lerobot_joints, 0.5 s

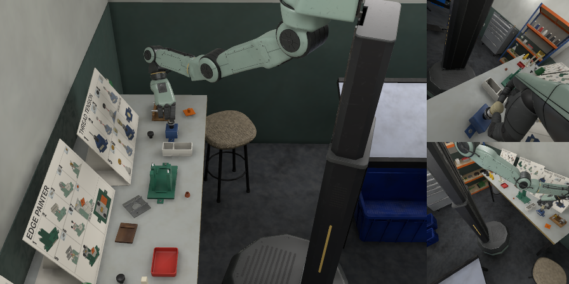R joints 22 48 34 20 -113 -145, 602 -161 97, 0 0 -100, -57 82 0, 12, tips 22 33 129, 24 76 130, 8 52 89, -14 49 79. Torso joints 743. Base. Camera -103 1222 1313, 26 -70 -66, -94 -34 -1
{"j1.pos": 22.3, "j2.pos": 47.9, "j3.pos": 33.7, "j4.pos": 20.5, "j5.pos": -112.8, "j6.pos": -144.6, "grip.pos": 10, "thumb_x.pos": 21.8, "thumb_y.pos": 33.0, "thumb_z.pos": 128.6, "index_x.pos": 23.5, "index_y.pos": 76.0, "index_z.pos": 130.4, "middle_x.pos": 8.2, "middle_y.pos": 52.0, "middle_z.pos": 89.0, "ring_x.pos": -13.5, "ring_y.pos": 48.7, "ring_z.pos": 79.4, "t1.pos": 742.6, "forward.pos": 0.0, "left.pos": 0.0, "turn_left.pos": 0.0}

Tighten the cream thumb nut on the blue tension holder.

{"j1.pos": 25.1, "j2.pos": 42.9, "j3.pos": 43.7, "j4.pos": 27.6, "j5.pos": -112.0, "j6.pos": -129.6, "grip.pos": 0, "thumb_x.pos": 23.1, "thumb_y.pos": 40.1, "thumb_z.pos": 126.4, "index_x.pos": 24.9, "index_y.pos": 70.9, "index_z.pos": 127.9, "middle_x.pos": 8.2, "middle_y.pos": 52.0, "middle_z.pos": 81.9, "ring_x.pos": -13.5, "ring_y.pos": 48.8, "ring_z.pos": 72.5, "t1.pos": 742.5, "forward.pos": 0.0, "left.pos": 0.0, "turn_left.pos": 0.0}
